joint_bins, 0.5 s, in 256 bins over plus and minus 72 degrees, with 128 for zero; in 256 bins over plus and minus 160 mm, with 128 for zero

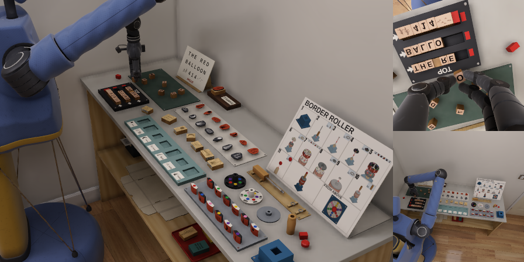R joints 120 2 -108 115 -61 19 122, 547 183 75, 1 2 -100, 14 99 2, 8, tips 0 -16 176, 15 19 178, -15 11 176. Torso joints 535. Base. Camera 147 -1937 1065, 27 81 -52, 95 -32 0

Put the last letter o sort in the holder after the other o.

126 125 134 142 128 121 158 0 128 128 129 128 128 128 128 128 128 128 128 128 128
